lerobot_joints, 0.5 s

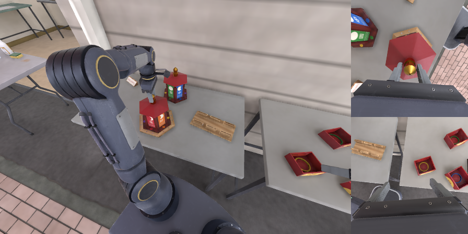R joints 15 -9 -2 106 2 56 -46, 409 -328 279, 46 21 -87, 41 -91 0, 110. L joints -12 11 -40 91 -11 71 -89, 395 426 209, 0 0 -100, -91 -42 -1, 39. Torso joints 426. Camera 35 42 674, 53 34 -78, 55 -84 0
{"right_j1.pos": 14.6, "right_j2.pos": -9.2, "right_j3.pos": -1.9, "right_j4.pos": 105.6, "right_j5.pos": 1.8, "right_j6.pos": 55.6, "right_j7.pos": -46.4, "right_grip.pos": 100, "left_j1.pos": -11.9, "left_j2.pos": 11.1, "left_j3.pos": -40.2, "left_j4.pos": 91.2, "left_j5.pos": -11.3, "left_j6.pos": 70.9, "left_j7.pos": -89.5, "left_grip.pos": 36, "t1.pos": 425.9}

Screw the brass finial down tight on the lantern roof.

{"right_j1.pos": 14.6, "right_j2.pos": -9.2, "right_j3.pos": -1.9, "right_j4.pos": 105.6, "right_j5.pos": 1.9, "right_j6.pos": 55.6, "right_j7.pos": -46.4, "right_grip.pos": 100, "left_j1.pos": -17.4, "left_j2.pos": 12.1, "left_j3.pos": -47.3, "left_j4.pos": 91.2, "left_j5.pos": -9.2, "left_j6.pos": 70.6, "left_j7.pos": -26.6, "left_grip.pos": 36, "t1.pos": 425.9}
